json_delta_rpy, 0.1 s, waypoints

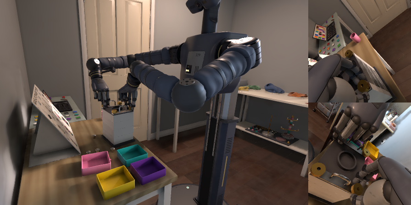R 520 -197 190, 0 0 -100, -16 99 0, 19, tips 15 29 125, 24 63 126, 6 64 126, -10 40 66, -21 39 59. L 406 -105 190, 0 0 -100, -16 99 0, 24, tips 15 -27 124, 23 -67 125, 6 -64 125, -10 -40 66, -21 -39 60. Base. Camera 649 680 437, -41 -87 -26, -91 42 3

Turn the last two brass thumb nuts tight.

{"right": {"position": {"x": -0.6, "y": -0.7, "z": 0.0}, "grip": 0.02, "thumb": {"thumb_x": 2.0, "thumb_y": 22.2, "thumb_z": -7.6}, "index": {"index_x": -1.5, "index_y": -9.5, "index_z": -3.6}, "middle": {"middle_x": -0.5, "middle_y": -9.0, "middle_z": -4.2}, "ring": {"ring_x": 0.0, "ring_y": 0.0, "ring_z": -3.0}, "little": {"little_x": 0.0, "little_y": 0.0, "little_z": -2.0}}, "left": {"position": {"x": 0.3, "y": 0.4, "z": -0.1}, "rotation": {"roll": 0.2, "pitch": 0.0, "yaw": -0.2}, "grip": 0.02, "thumb": {"thumb_x": 2.5, "thumb_y": -26.9, "thumb_z": -9.1}, "index": {"index_x": -1.5, "index_y": 12.0, "index_z": -3.5}, "middle": {"middle_x": -1.0, "middle_y": 10.2, "middle_z": -5.2}, "ring": {"ring_x": 0.0, "ring_y": 0.1, "ring_z": -3.4}, "little": {"little_x": 0.5, "little_y": 0.0, "little_z": -3.2}}, "base": {"forward": -0.2, "left": 0.0, "turn_left": 0.0}}
